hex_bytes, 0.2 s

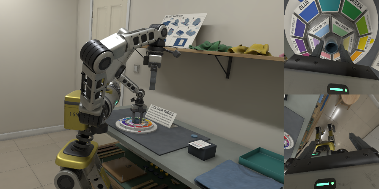R 56 147 927, 0 100 0, -5 0 -100, 110. L 12 540 1644, -3 100 6, 91 1 41, 50. Base. Camera 598, 2 20 98, 100 -9 0

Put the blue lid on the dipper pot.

8008008008008008000008058106A87EE8157FF6C5800800800
